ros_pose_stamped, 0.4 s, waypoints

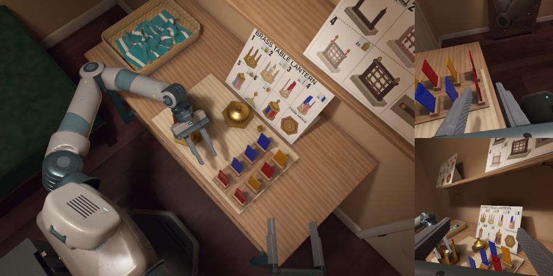R 471 -319 1197, 66 74 -7, 68 -64 -36, 128. L 472 41 985, -11 -79 -60, -99 11 3, 47. Base. Camera 212 -248 2166, 25 27 -93, 75 -67 0
right_pose: {position: {x: 0.4715, y: -0.3194, z: 1.1967}, orientation: {x: -0.712, y: -0.170, z: -0.560, w: 0.389}}
right_gripper: {position: 0.1280}
left_pose: {position: {x: 0.4724, y: 0.0405, z: 0.9855}, orientation: {x: 0.602, y: -0.663, z: 0.285, w: 0.341}}
left_gripper: {position: 0.0469}
base: {forward: 0.0000, left: 0.0000, turn_left: 0.000}

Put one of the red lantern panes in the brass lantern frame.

right_pose: {position: {x: 0.4715, y: -0.3205, z: 1.1964}, orientation: {x: -0.712, y: -0.170, z: -0.560, w: 0.389}}
left_pose: {position: {x: 0.4837, y: -0.0384, z: 0.9868}, orientation: {x: 0.653, y: -0.644, z: 0.283, w: 0.280}}
base: {forward: 0.0000, left: 0.0002, turn_left: 0.000}
